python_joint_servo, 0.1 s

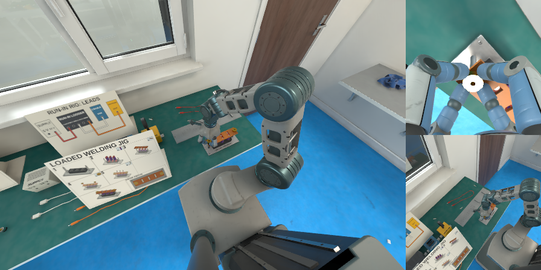R joints 93 -114 18 123 0 40 106, 351 -49 99, -1 0 -100, 10 -100 0, 22, tips 0 -21 156, 20 0 157, 0 20 156, -21 0 156. Torso joints 539. Base. Head -23 57. Camera 5 136 768, 50 -21 -84, -39 -92 0
arm.servo_j([1.625, -1.998, 0.312, 2.145, 0.000, 0.692, 1.844])
arm.gripper.move(0.022)
arm.move_thumb(0.000, -0.021, 0.156)
arm.move_index(0.020, 0.000, 0.157)
arm.move_middle(0.000, 0.020, 0.156)
arm.move_ring(-0.021, 0.000, 0.156)
torso.move(0.539)
base.move(0.000, 0.000, 0.000)
head.move(-0.399, 1.000)

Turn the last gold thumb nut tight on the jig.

arm.servo_j([1.687, -2.045, 0.327, 2.115, -0.002, 0.695, 2.352])
arm.gripper.move(0.008)
arm.move_thumb(0.000, -0.017, 0.154)
arm.move_index(0.010, 0.000, 0.152)
arm.move_middle(0.000, 0.010, 0.151)
arm.move_ring(-0.011, 0.000, 0.151)
head.move(-0.398, 0.999)
